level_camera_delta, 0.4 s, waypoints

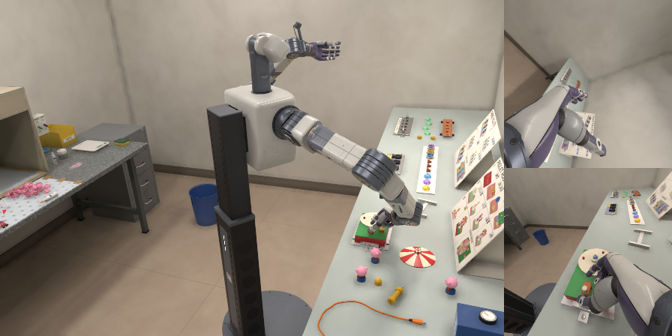R 385 911 1381, -61 75 26, 41 2 91, 26, tips 14 19 124, 15 75 125, 6 43 74, -10 42 69, -21 39 59. L 358 329 1958, 99 -3 -13, -14 -36 -92, 96, tips 15 12 123, 21 -106 124, 4 -106 125, -13 -107 122, -28 -104 102. Base. Camera 990, -3 42 91, 100 8 0

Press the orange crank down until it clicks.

R488500489479498450499t500500500i500501500m500500500r500499499l500500499 L499500500 B500500500
